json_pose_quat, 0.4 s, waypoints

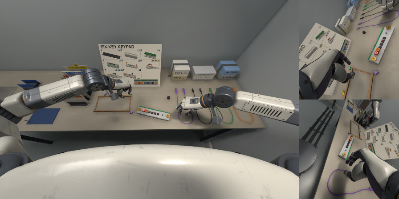R 360 -200 93, 0 0 -100, 29 96 0, 22, tips 15 29 124, 24 65 125, 6 66 125, -10 40 66, -21 39 59. L 462 142 135, 2 3 -100, -69 72 1, 16, tips 15 -26 124, 15 -69 125, 6 -44 74, -10 -40 66, -21 -39 59. Base. Head 0 58. Camera 118 0 629, 53 0 -85, 0 -100 0
{"right": {"position": [0.360, -0.200, 0.093], "rotation": [0.000, 0.149, 0.989, 0.000], "gripper": 0.022, "thumb": [0.015, 0.029, 0.124], "index": [0.024, 0.065, 0.125], "middle": [0.006, 0.066, 0.125], "ring": [-0.010, 0.040, 0.066], "little": [-0.021, 0.039, 0.059]}, "left": {"position": [0.462, 0.142, 0.135], "rotation": [0.017, -0.371, 0.928, 0.010], "gripper": 0.016, "thumb": [0.015, -0.026, 0.124], "index": [0.015, -0.069, 0.125], "middle": [0.006, -0.044, 0.074], "ring": [-0.010, -0.040, 0.066], "little": [-0.021, -0.039, 0.059]}, "base": [0.000, 0.000, 0.000], "head": [0.001, 1.013]}

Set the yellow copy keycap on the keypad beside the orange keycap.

{"right": {"position": [0.361, -0.200, 0.093], "thumb": [0.014, 0.029, 0.124], "middle": [0.007, 0.066, 0.125], "ring": [-0.010, 0.040, 0.065]}, "left": {"position": [0.537, 0.247, 0.080], "rotation": [0.033, -0.122, 0.992, 0.006], "middle": [0.006, -0.043, 0.074], "ring": [-0.010, -0.041, 0.066]}, "head": [0.002, 1.013]}
